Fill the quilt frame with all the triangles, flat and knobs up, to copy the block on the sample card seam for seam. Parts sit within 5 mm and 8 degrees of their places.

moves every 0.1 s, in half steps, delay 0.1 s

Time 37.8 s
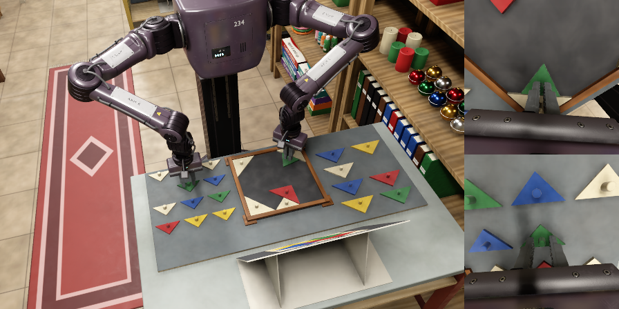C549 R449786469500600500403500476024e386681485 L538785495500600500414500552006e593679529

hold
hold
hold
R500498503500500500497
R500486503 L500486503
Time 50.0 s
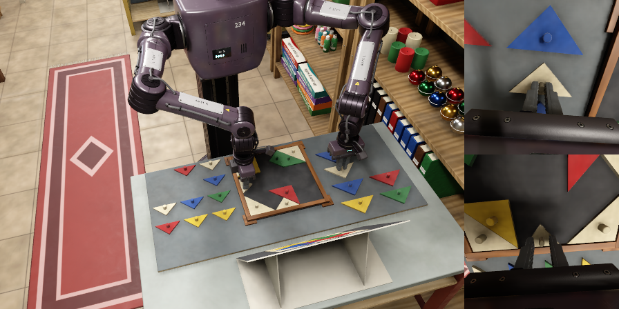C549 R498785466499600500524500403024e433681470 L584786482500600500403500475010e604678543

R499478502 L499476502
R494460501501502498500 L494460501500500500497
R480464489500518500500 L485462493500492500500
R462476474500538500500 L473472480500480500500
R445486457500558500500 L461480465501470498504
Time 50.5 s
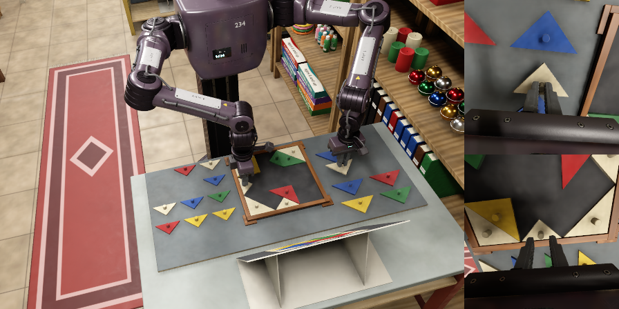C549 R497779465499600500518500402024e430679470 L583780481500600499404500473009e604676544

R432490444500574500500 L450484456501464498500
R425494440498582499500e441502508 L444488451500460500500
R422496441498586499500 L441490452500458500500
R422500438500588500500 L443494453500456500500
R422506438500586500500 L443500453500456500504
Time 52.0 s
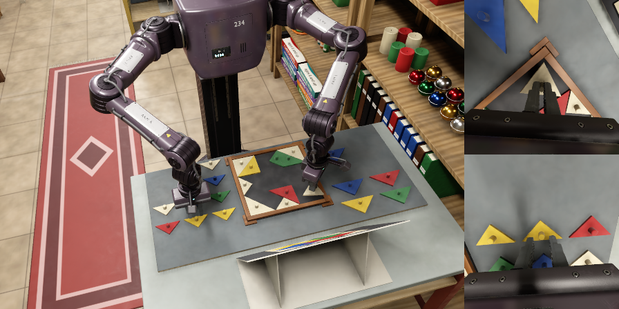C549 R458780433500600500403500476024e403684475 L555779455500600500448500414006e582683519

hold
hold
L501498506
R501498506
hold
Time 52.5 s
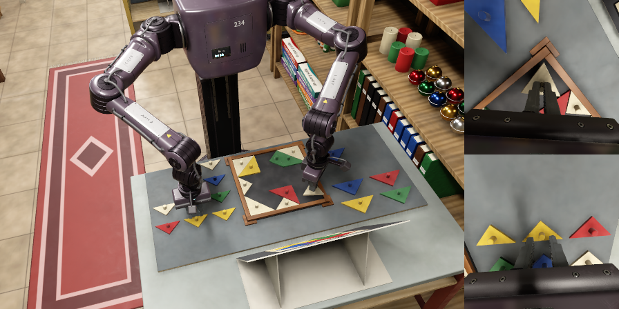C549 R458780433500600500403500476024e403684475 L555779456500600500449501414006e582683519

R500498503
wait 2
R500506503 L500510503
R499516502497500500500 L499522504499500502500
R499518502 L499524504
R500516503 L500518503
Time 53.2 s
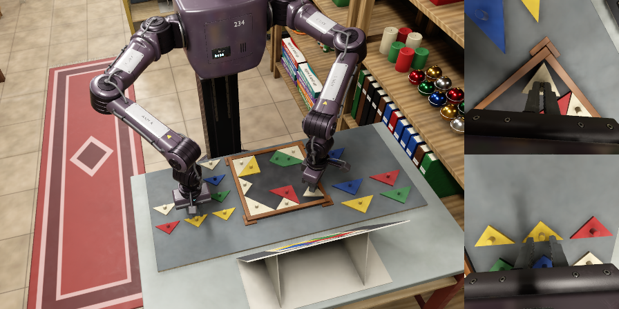C549 R458782433500600500403500476024e403685475 L555781456500600500449500414006e582684519

R500514503500500500500 L502510501
R500510503 L504502501
R502504501 L504500501
R502502501500500500483 L502502501500500500518
R500500503
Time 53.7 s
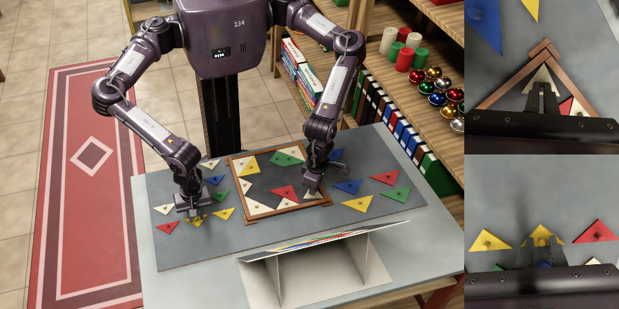C549 R458786433500600500403500476024e404687475 L556784455500600500449500414006e582686519

hold
hold
hold
hold
R500494503 L500496503
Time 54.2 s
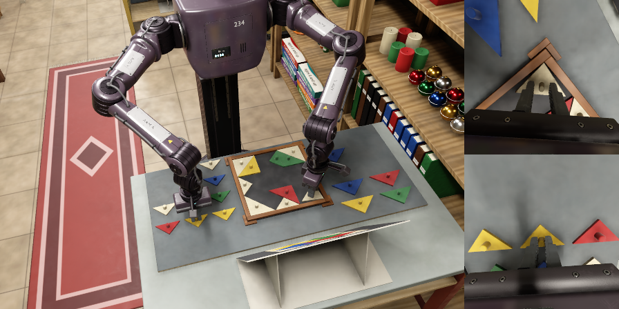C549 R458786433500600500403500476010e404687475 L555785455500600500449500414024e582686518

R500476503 L500478503
R503460505500500500497 L502460507500502500500
R520462519e507482498 L511462522500510500500
R539474537e518482494 L520476542500518500500
R562480557e530482489 L534484562500528500500e545480540
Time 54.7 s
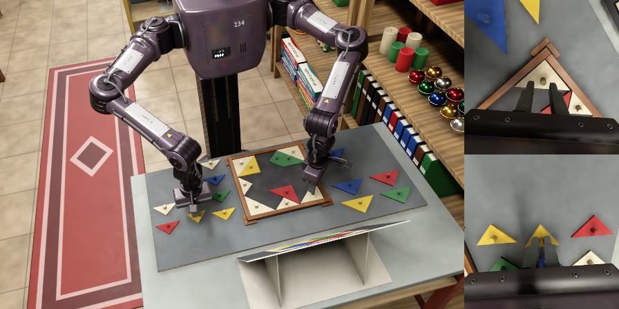C549 R459780434500600500403500476008e403684475 L556779457500600500446500416024e584683520

R579482571e543484486 L543488577500536500500e555476553
R587486580e552486484 L546494585500542500500e556480561
R589490584e568484484 L547498588500544500500
R587496583e572492485 L545502589500544500500
R589500581e575508487 L545506589502544501500
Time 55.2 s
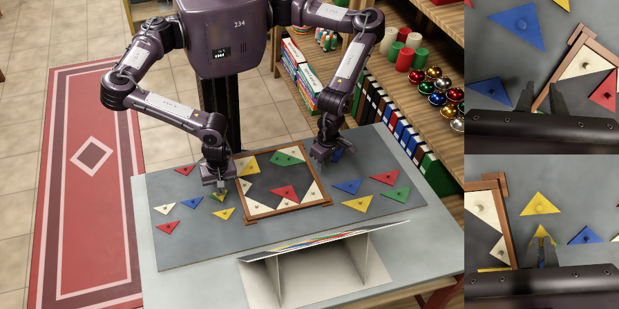C549 R481776453500600500403500476006e415679471 L567776477500600500420500439024e600677537

R584506577e580502491 L543508583500540500500
R575508570e581492497 L538512576500536500500
R556510554e565500499 L530514558500530500500
R538512539e546510501 L518514541501520498500
R517508520 L506508521501510498500
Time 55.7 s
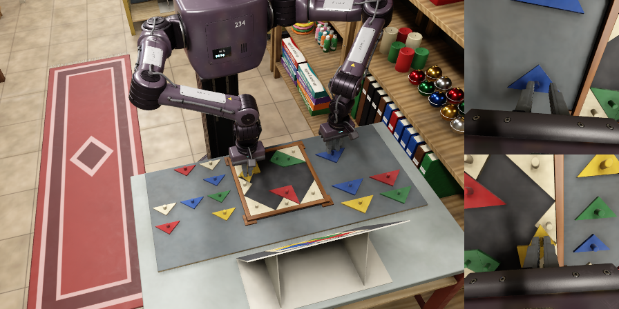C549 R502778473499600500403499476006e435679470 L579779498499600499404499472024e610677557

hold
hold
R497498500
hold
R497498500
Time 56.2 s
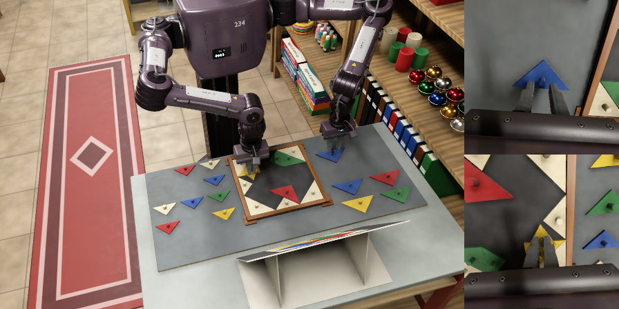C549 R505779475500600500403500476006e438680470 L580781500500600500403500476024e610677559

L497498500
R496500499
hold
hold
hold
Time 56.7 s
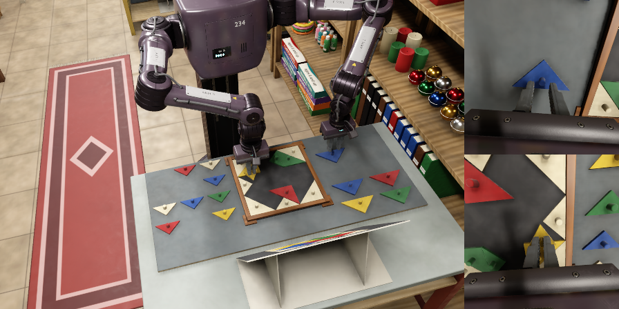C549 R504779474500600500403500476006e437680470 L580781500500600500403500476024e610677559

R496510502
R496522502
R496524502
R499516502498500499500
R496508502
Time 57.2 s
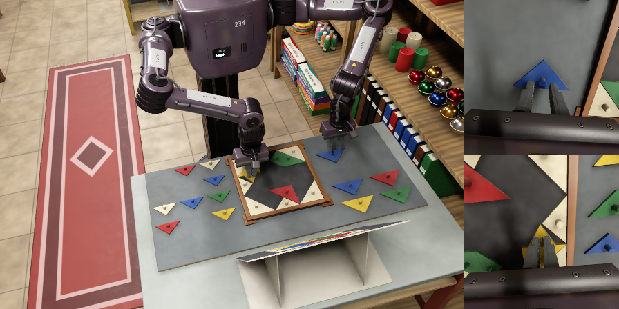C549 R504784475500600500403500476006e438682470 L580781500500600500403500476024e610677559

R492504504
R493502502
R496502502500500500518
hold
hold
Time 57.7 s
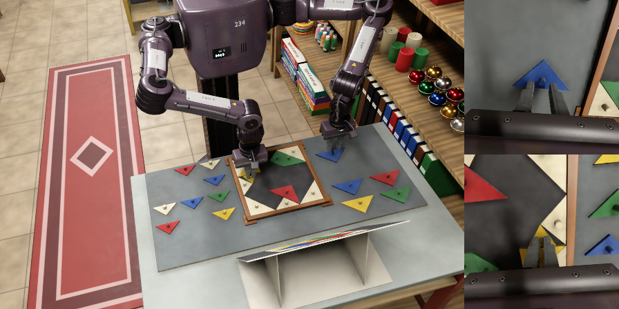C549 R503785475500600499403500476006e437683470 L580781500500600500403500476024e610677559

R497500500
hold
hold
R497496503
R497478503
R494460501
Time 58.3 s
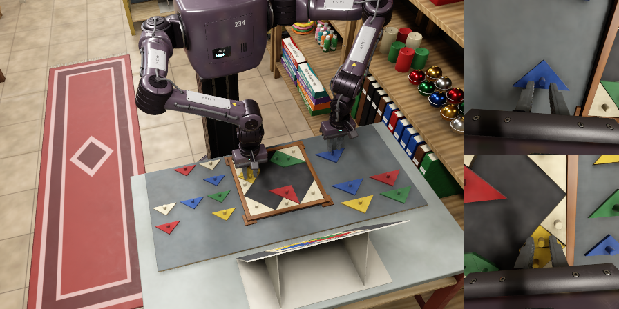C549 R503785475500600499403500476024e437683470 L580781500500600500403500476024e610677559

R476460501
R452472502
R425484503
R409492500
R405502502e415490512
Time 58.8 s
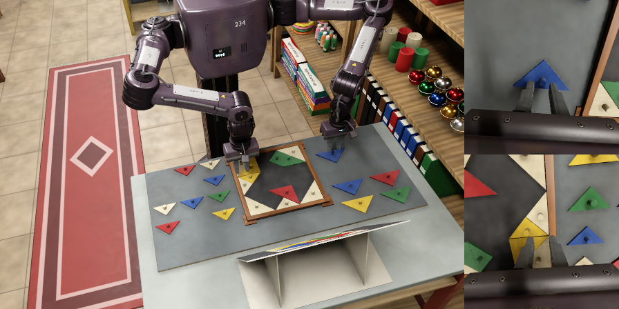C549 R494777475500600499403500476024e426678470 L580781500500600500403500476024e610677559

R409512503
R428518503
R451520503
R475512502
hold
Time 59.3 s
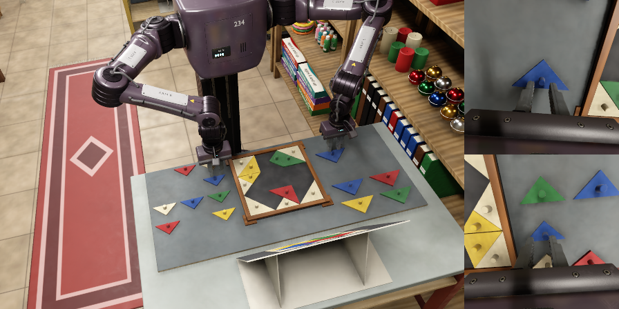C549 R473780475500600499403500476024e407678474 L579781500500600500403500476024e610677559

hold
hold
R500512500 L499498502
R500526500
R499526502
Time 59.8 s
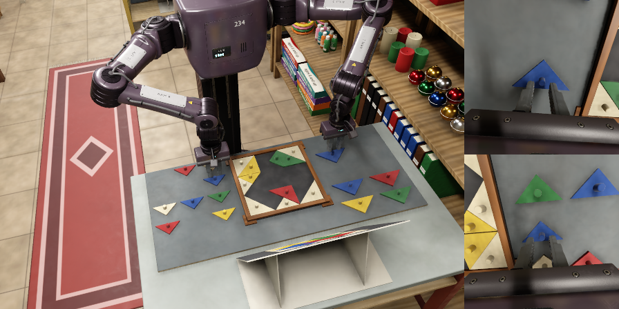C549 R472782475500600499403500476024e406679474 L580781500500600500403500476024e610677558

R499518502501500498483
R499510502
R497502503500500500500
hold
hold
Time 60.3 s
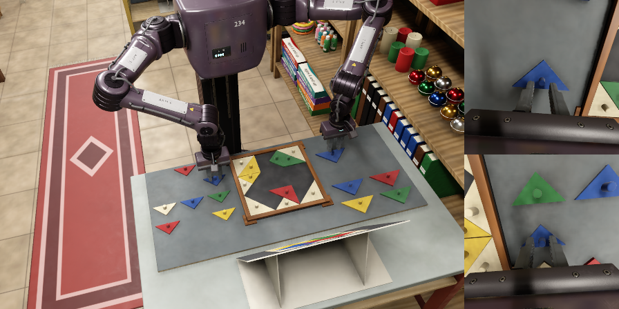C549 R472786475500600500403500476024e407681474 L580781500500600500403500476024e610677558

hold
hold
R499500502
R499496502500500500497
R499478502
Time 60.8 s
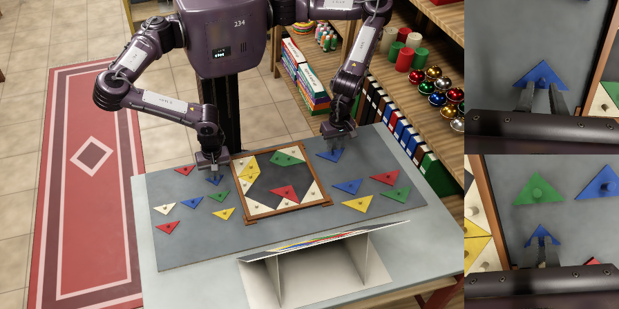C549 R472786475500600500403500476009e407681474 L580781500500600500403500476024e610677558

R503462500500498500500
R520464491500482500500
R542474480500462500500
R565480468500442500500e568478484
R583482459500426500500e591476484
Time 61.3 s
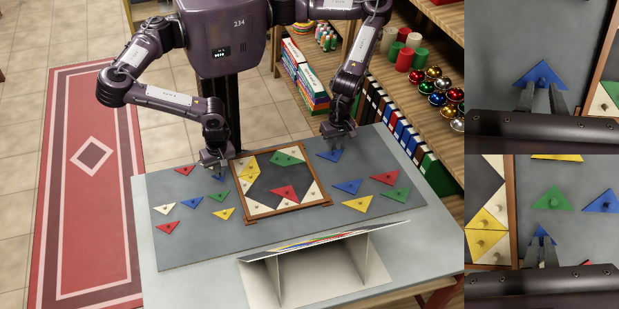C549 R479779472500600500410500457007e411678473 L579781500500600500403500476024e610677558

R593486457500418500500e598482488
R598490457500414500500e603484494
R597496455498412499500e607488503
R595500454498414499500e608492511
R591502456500418500500
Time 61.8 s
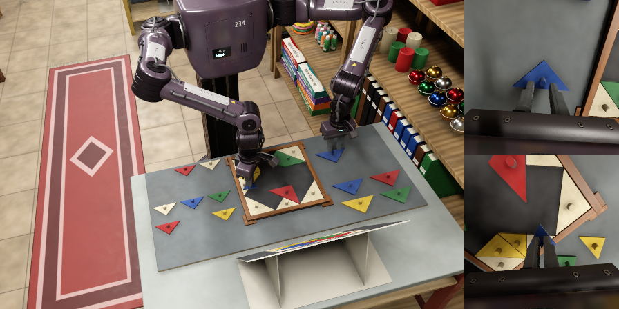C549 R505776459500600500468500405006e437672470 L580781500500600500403500476024e610677559

R583506462500424500500
R563510471498440499500
R542510480500460497500
R517506488500480497500
R503500497498494499500
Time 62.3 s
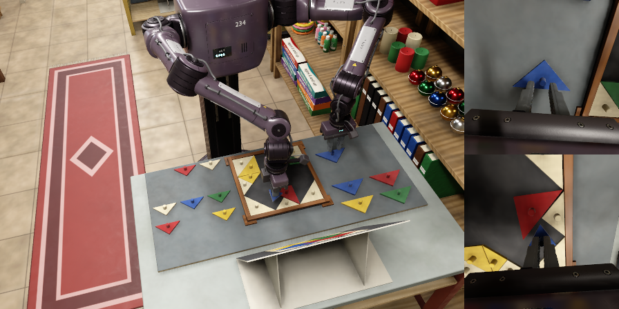C549 R524779451500600501523501403006e461673476 L580781500500600500403500476024e610677559

hold
hold
hold
hold
R496500502
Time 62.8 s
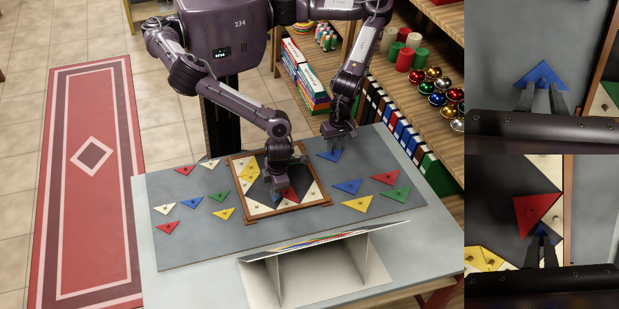C549 R524779451500600500524500403006e462673476 L580781500500600500403500476024e610677559

hold
hold
R496498502
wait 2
R497510503 L497506500
R497522503 L496514502
R496524502 L496518502
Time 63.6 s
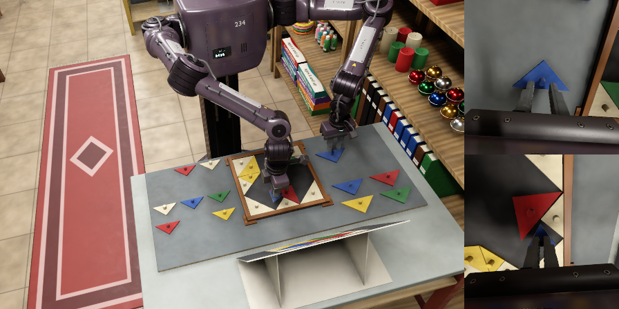C549 R523780451500600500524500403006e462674476 L580781500500600500403500476024e610677558

R497516500 L497516500
R500508503 L499512502
R502504504 L497510503
R500502503 L497506503
R499502502500498500518 L499502502500500500483
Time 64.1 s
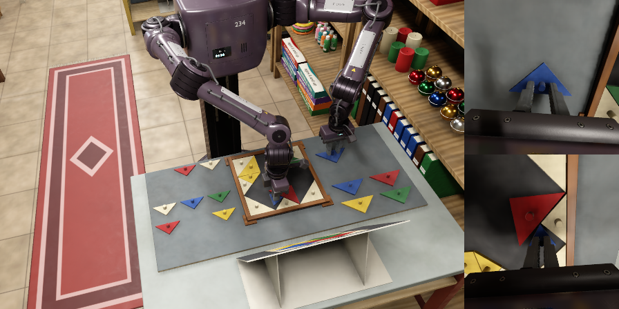C549 R524784451500600500524500403006e463677477 L579786500500600500403500476024e610679557

hold
hold
R496500502
hold
hold
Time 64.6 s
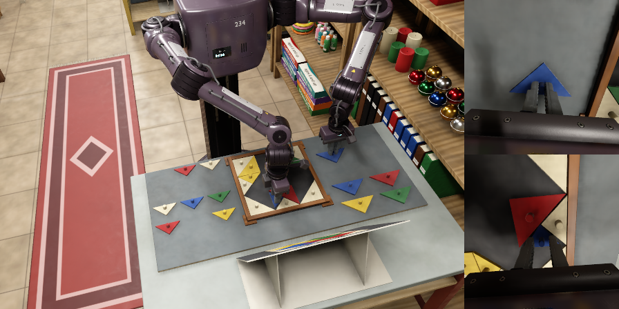C549 R524785451500600500525500403024e463677477 L580786500500600500403500476010e610679557

R497494500 L497494500500500500497
R497476500 L497478500500500500497
R493460502500502500500 L494460501500496500500
R470464499501512498500 L476462488500480500500
R441476490501526498500 L456474471500458500500
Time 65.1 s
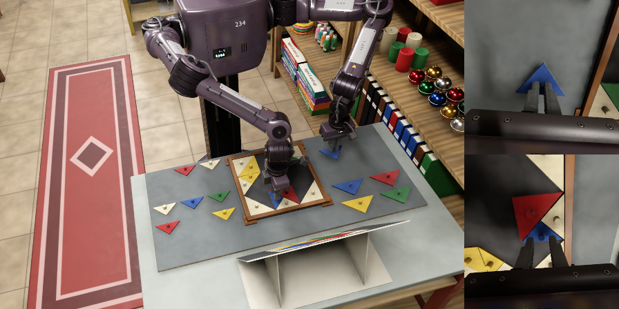C549 R523779451500600500523500403024e462674476 L579781500500600500404500473008e610678558

R407486480500538500500 L432480454501436498500
R387486477500546500500 L415482443501420498500e464502418
R374488476500552500500 L405484437500408500500e453504412
R370488475500554500500e391490493 L403484435500402500500e445510410
R370490475500554500500 L403486435500402500500e432500410
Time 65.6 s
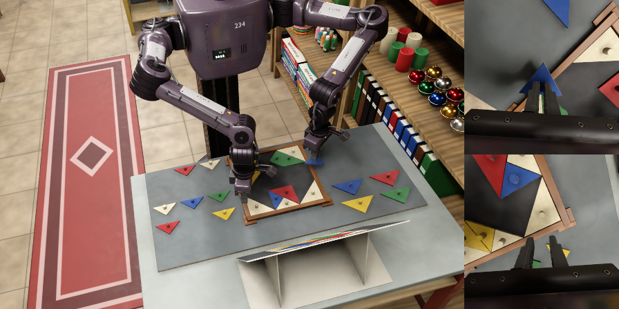C549 R495776444500600500482500402024e437671471 L558776485500600500445500417006e602678541

R369494477500556500500 L403490435500402500500e422498412
R367498476502556501500 L401492434500402500500e414498419
R368498474502556501500 L403494432498400499500e406496425
R370504475500554500500 L404498434498400499500e401502434
R374502476500554500500e416524532 L403498435499402502500e395506442
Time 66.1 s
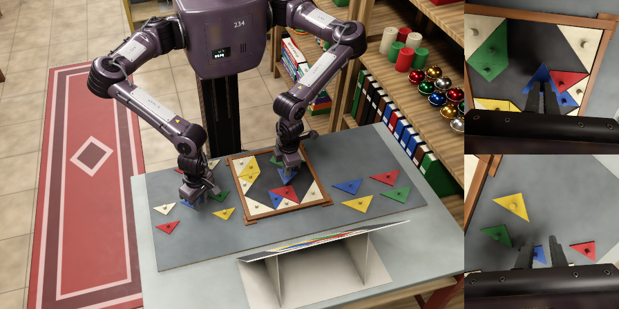C549 R459775437500600500434501425024e407670475 L531774466500600500535500406006e581677518

R380504479499552502500e430528531 L410500439499408502500e396514453
R389508481499548502500 L421502445500416500500e398514463
R415510487502536501500 L439506457500436500500e414516473
R444506490502524501500 L459506471497456500500e439518486
R474502494499512502500 L482504488497476500500e467514493
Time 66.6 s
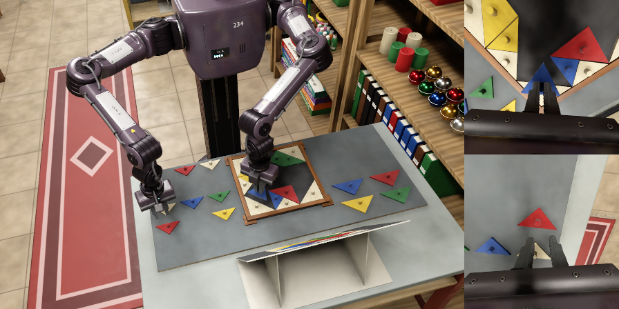C549 R430777431501600501409501459024e388676484 L509775451500600501589500455006e554680506

R494498501499504502500 Le486508499
hold
R502500504
hold
hold
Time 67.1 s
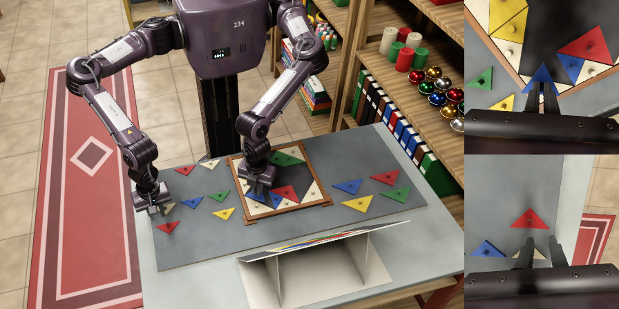C549 R428778431500600500407500462024e387676484 L508776450500600500592500461006e551682506

R503498503
R505496504
hold
hold
hold
B500504496
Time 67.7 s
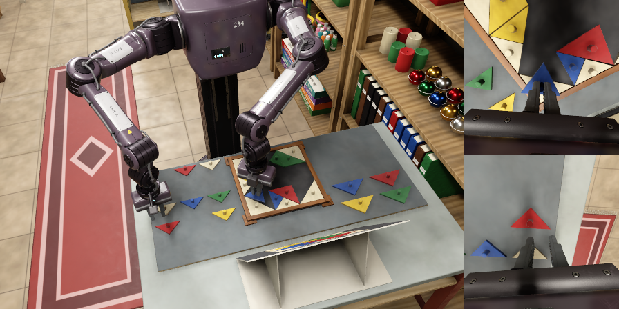C549 R428778431500600500408500462024e387676484 L508776450500600500592500461006e551682506

B500517486
B501533473
B502544464
B502546462
B502541467
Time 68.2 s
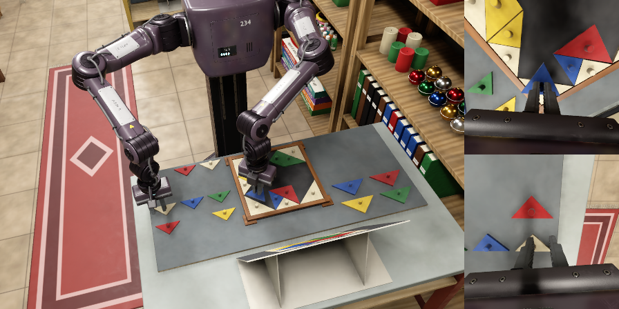C549 R429778438500600500405500469024e392676495 L510776451500600500589500454006e558681504

B501528477
hold
R491504499
hold
hold
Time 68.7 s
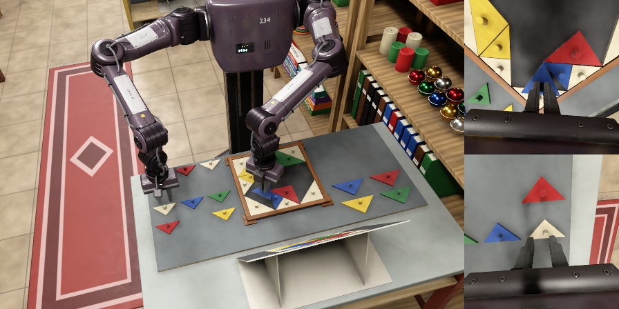C549 R432778445500600500403500475024e399676504 L514776453500600500585500448006e563682502

hold
hold
hold
hold
hold
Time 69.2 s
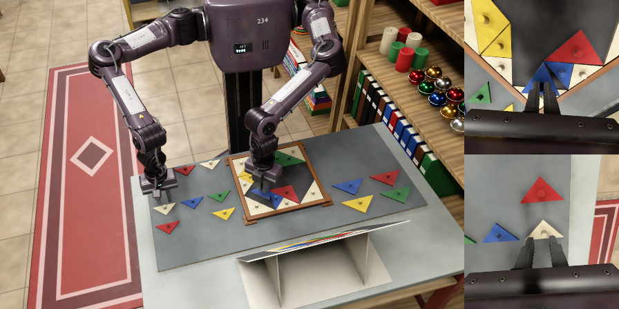C549 R432777445500600500403500475024e399676504 L513776453500600500586500448006e563681502

hold
R498518503 L499524502
R495534504 L496546500500498500500
R493534503 L495542501
R496522502 L497522501
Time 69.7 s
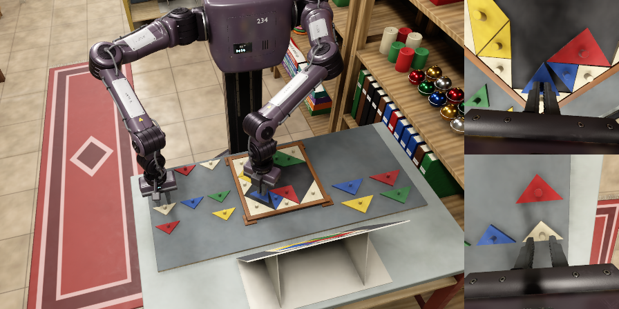C549 R430782446500600500403500475024e399678503 L512781452500600500586500449006e561685502

R500512504 L503508499
R502506504 L507502497
R503504502 L507504497
R502504501500502500483 L504506500500500500518
hold
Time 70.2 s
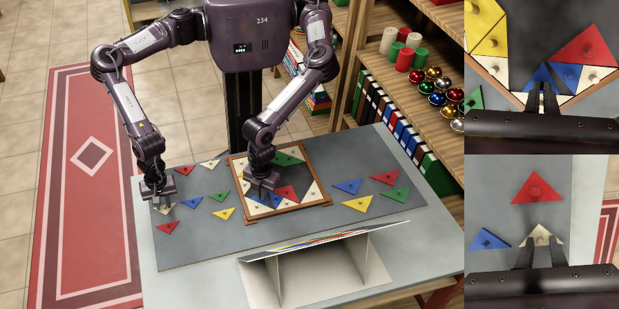C549 R430786446500600500403500475024e400679503 L512784452500600500586500449006e559687502

R502498501
hold
L503506502
hold
R502494504 L501492505
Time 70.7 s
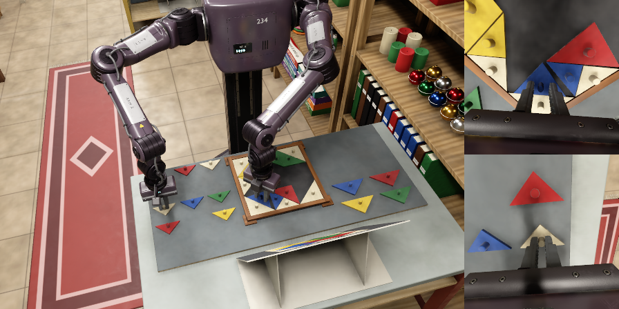C549 R430787445500600500403500476010e400680503 L512785451500600500586500449024e559688502

R502476504499500502497 L501474505
R507460504499500502497 L507460504
R529464511500510500500 L528466508500494500500
R557478518500520500500 L553480513500488500500
R588486525500530500500 L579488516499484502500e577488505
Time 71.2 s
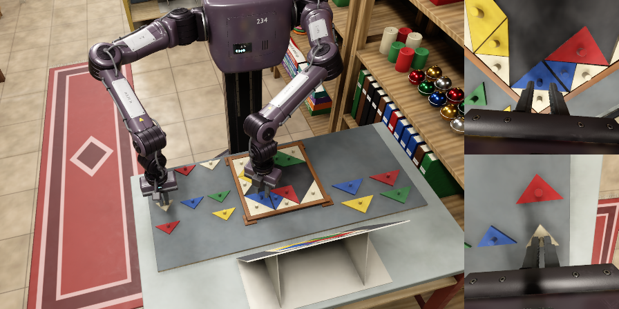C549 R432780446500600500402500479007e399677504 L514779452500600500587500450024e563684502

R610486532500540500500 L599490518499482502500e590486513
R622486535500544500500e547500461 L610492523500478500500e591492523
R626490539500546500500e559502457 L614494525502476501500e591498527
R629492539500548500500 L615492523500476500500e587494534
R627494538500548500500 L616496524501478498500e582494538
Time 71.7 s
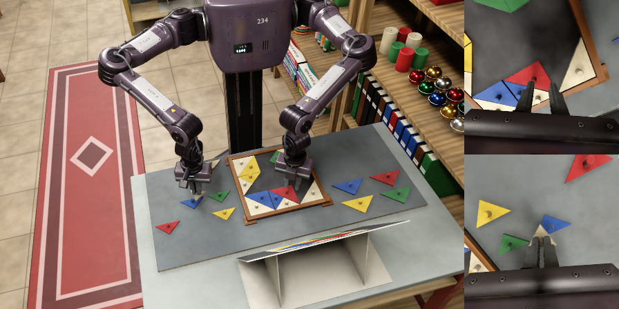C549 R462777454500600500401500516006e409677496 L541777456500600499595500467024e589681507

R627494538500548500500 L616498524501478498500e577496542
R629494539500548500500e597500461 L614498525500476500500e571500545
R629496539500548500500e608500465 L614500525502476501500e561502546
R628498536498548499500e610500473 L615502523502478501500e557500549
R627500538499548497507e615500484 L615502523500478500500e551500550
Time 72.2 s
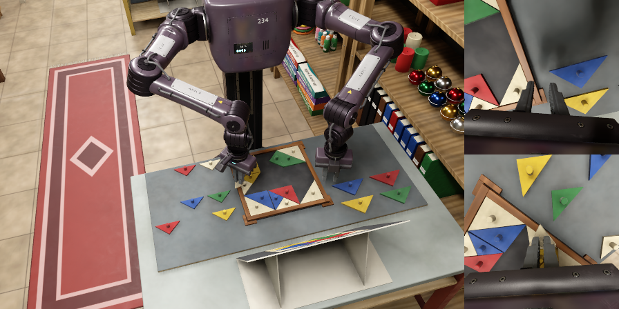C549 R497776464499600500418499558006e433679485 L573776463500600500599500489024e611680520

R625500537501548498500e619500493 L614504525500476500500e545502549
R627500538500548500500e623502502 L613504522500476500500
R625504537498546499500e621514513 L611506521501476498500
R616506536498544499500e616510524 L604508521499478497500
R603506530498540499500e606510530 L593508520499480497500
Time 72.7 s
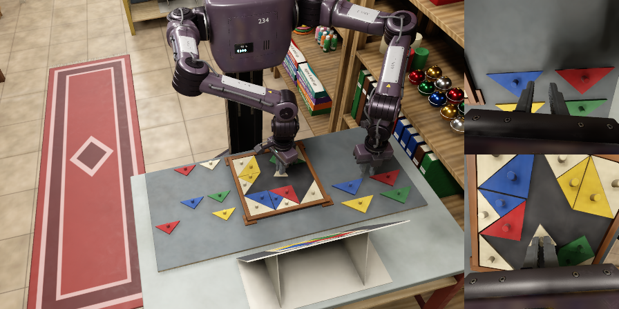C549 R533777474499600500452500588006e466680484 L605778468499600500599501512024e623680535

R580506526499532497500e582518527 L572508516500484500500
R554508519501522498500 L549508511500490500500e501508505
R525506508e535510516 L522504506
Re516504505
R497494501498500499500
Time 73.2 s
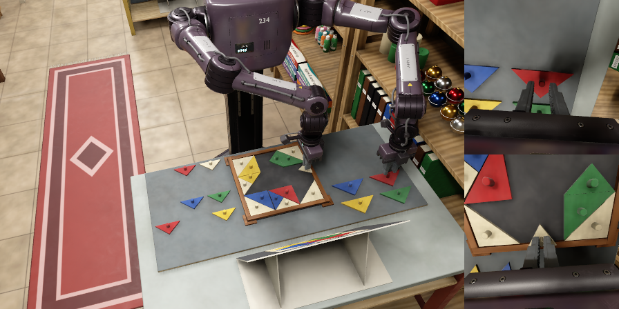C549 R553780480499600501476499597006e485683490 L623781472499600500597501524024e627682540

hold
L499500502
hold
hold
R495498501
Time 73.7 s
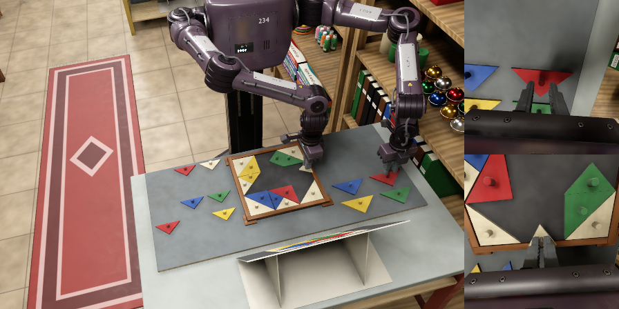C549 R553779480500600500476500597006e485683490 L623781472500600500597500524024e627681540

R493498500
hold
hold
hold
R501510503500502500500 L499506502
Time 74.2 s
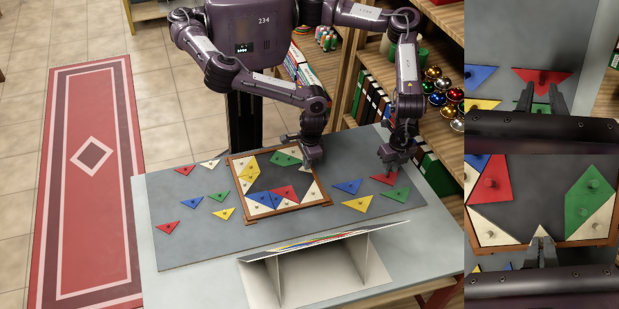C549 R553779479500600500476500597006e484683490 L623781472500600500597500524024e627681540

R501522503 L498514503
R498522503 L498516503
R498516503 L499516502
R499510502 L496512502
R499504502 L496508502
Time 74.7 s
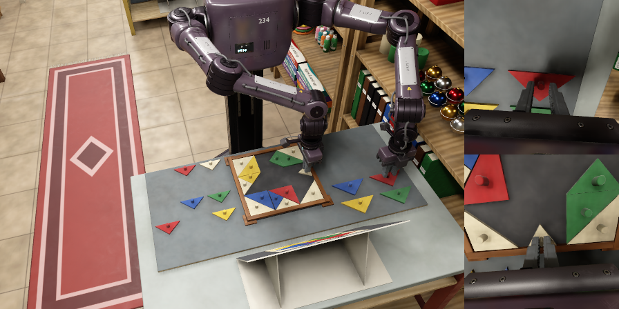C549 R553784480500600500476500597006e485686491 L623785472500600500597500524024e627683539

R498500503 L499504502
R498502503500500500518 L499502502500498500483
hold
hold
hold
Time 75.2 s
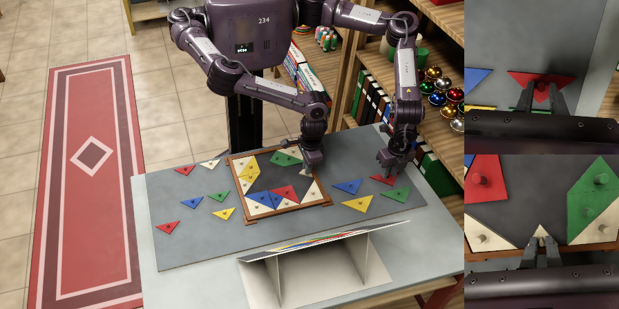C549 R553785480500600500476500597021e486687491 L623786472500600500597500525024e626684539

hold
L498498503
R496494502 L498496503
R496476502 L498478503
R493460503500498500500 L495458501500504500497
